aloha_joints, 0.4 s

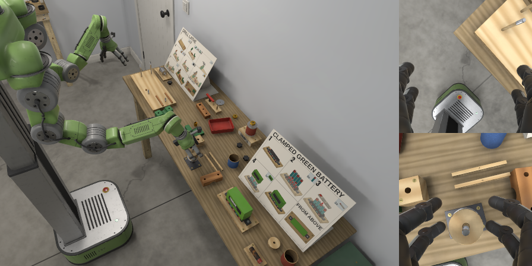R joints 15 -11 53 62 29 -90 113, 596 -330 92, 46 -9 -88, -20 -98 0, 59, tips 19 -37 146, 18 37 146, -18 36 146, -18 -36 146. L joints 33 -15 66 72 124 143 -133, 450 435 187, 17 11 -98, 72 -70 5, 126, tips 18 74 147, 18 -74 147, -18 -74 147, -18 74 147. Torso joints 817. Base. Camera 176 -1041 1113, 35 58 -74, 88 -48 4
[0.573, -0.266, 1.149, 1.248, 2.168, 2.489, -2.315, 1.00, 0.018, 0.074, 0.147, 0.018, -0.074, 0.147, -0.018, -0.074, 0.147, -0.018, 0.074, 0.147, 0.269, -0.187, 0.922, 1.076, 0.501, -1.577, 1.965, 0.47, 0.019, -0.037, 0.146, 0.018, 0.037, 0.146, -0.018, 0.036, 0.146, -0.018, -0.036, 0.146, 0.817, 0.000, 0.000, 0.000]

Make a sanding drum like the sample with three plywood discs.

[0.573, -0.266, 1.149, 1.249, 2.169, 2.489, -2.316, 1.00, 0.018, 0.074, 0.147, 0.018, -0.074, 0.147, -0.018, -0.074, 0.147, -0.018, 0.074, 0.147, 0.271, -0.193, 0.957, 1.085, 0.524, -1.627, 1.981, 0.47, 0.019, -0.038, 0.146, 0.018, 0.038, 0.146, -0.018, 0.038, 0.146, -0.018, -0.038, 0.146, 0.817, 0.000, 0.000, 0.000]
